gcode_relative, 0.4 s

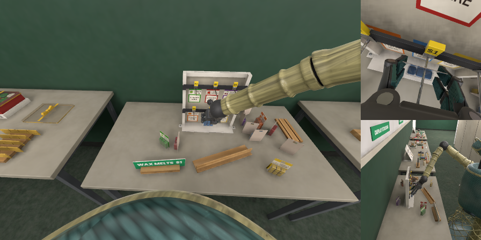R 709 218 109, 49 29 -82, 51 -86 0, 72. Base. Head 33 45. Camera 118 45 687, 59 39 -71, 55 -84 0

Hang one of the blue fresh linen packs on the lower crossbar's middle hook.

G91 G1 X-0.4 Y-0.4 Z0.4 A0.0 B0.0 C0.0 S86.7
